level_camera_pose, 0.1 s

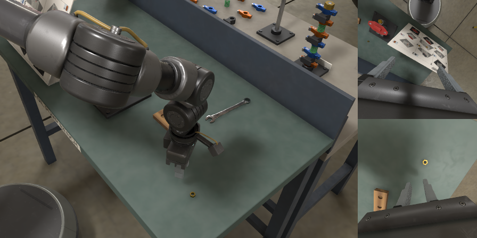R 25 746 553, -1 100 1, -34 0 -94, 30. L -437 356 1086, 0 100 0, -86 0 50, 110. Base. Camera 803, 2 72 70, 100 -2 0
R506687388499600501466500406030 L391589521500600500414500550110 B500500500

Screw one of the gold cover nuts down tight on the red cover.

R512688379500600500471500404030 L391589522
